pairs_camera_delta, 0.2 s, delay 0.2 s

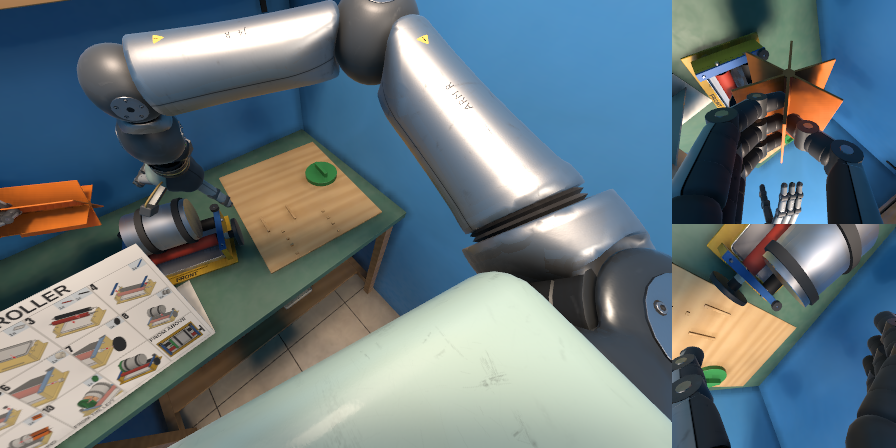R -333 -78 551, -35 19 92, -90 -33 -28, 126, tips 0 -88 138, 23 86 139, 0 86 139, -23 86 139. L -654 -25 475, 17 -1 98, -18 -98 3, 0, tips 0 9 144, 23 -6 146, 0 -6 146, -23 -6 146. Base. Head -27 54. Camera 1520, 0 -59 -81

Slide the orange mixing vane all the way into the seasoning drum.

R: position x=-69 y=+47 z=+11 rotation rx=-17.0 ry=+6.6 rz=+39.7 thumb thumb_x=+0 thumb_y=+0 thumb_z=-1 index index_x=+0 index_y=+0 index_z=+0 middle middle_x=+0 middle_y=+0 middle_z=+0 ring ring_x=+0 ring_y=+0 ring_z=-1 | L: position x=-11 y=+75 z=+80 rotation rx=-5.7 ry=+5.6 rz=-11.0 thumb thumb_x=+0 thumb_y=-23 thumb_z=-13 index index_x=+0 index_y=+12 index_z=-6 middle middle_x=+0 middle_y=+13 middle_z=-6 ring ring_x=+0 ring_y=+15 ring_z=-7 | base forward=+0 left=+0 turn_left=+0.0
